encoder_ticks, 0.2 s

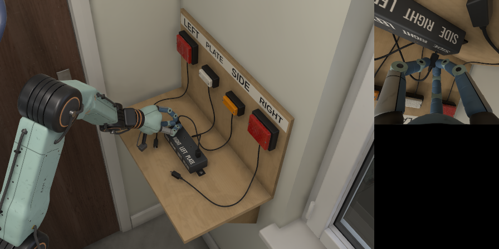R joints -38 19 119 57 -38 -122, 516 271 72, 84 7 -54, -3 100 8, 5, tips 0 -22 145, 7 1 147, -2 2 146. Torso joints 164. Base. Camera 108 -615 1109, 31 60 -73, 89 -46 0
1618,2259,3407,2697,1618,655,5,0,-22,145,7,1,147,-2,2,146,164,0,0,2048

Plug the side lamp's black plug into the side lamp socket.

1620,2269,3407,2686,1615,668,34,0,5,130,-31,-18,110,32,-18,111,164,0,0,2048
